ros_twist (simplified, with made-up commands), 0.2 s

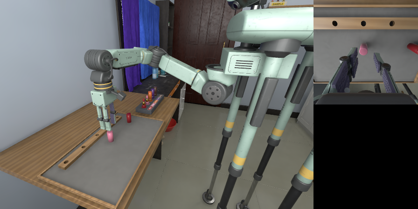R 638 253 95, -1 0 -100, -4 -100 0, 38. Base. Camera 313 681 419, 25 -87 -43, -96 -29 1

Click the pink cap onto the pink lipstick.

twist: {linear: {x: 0.001, y: 0.030, z: -0.049}, angular: {x: -0.02, y: -0.02, z: 0.00}}
gripper: {position: 0.038}
cmd_vel: {linear: {x: 0.000, y: 0.000}, angular: {z: 0.00}}
